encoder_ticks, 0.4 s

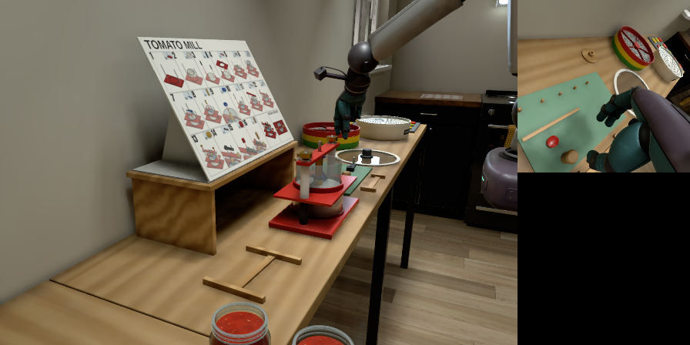R joints -30 22 -28 108 -35 42 91, 520 -45 166, -1 0 -100, 48 -88 -1, 42, tips 15 18 124, 24 75 126, 7 75 125, -10 40 66, -21 39 60. Torso joints 706. Base. Camera 195 1102 395, 44 -85 -29, -89 -46 0
1707,2302,1728,3277,1646,2528,3078,42,15,18,124,24,75,126,7,75,125,-10,40,66,-21,39,60,706,0,0,2048

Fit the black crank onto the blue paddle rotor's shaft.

1844,2293,1753,3353,1599,2271,2869,42,15,18,125,24,75,126,6,75,125,-10,40,66,-21,39,60,706,0,0,2048
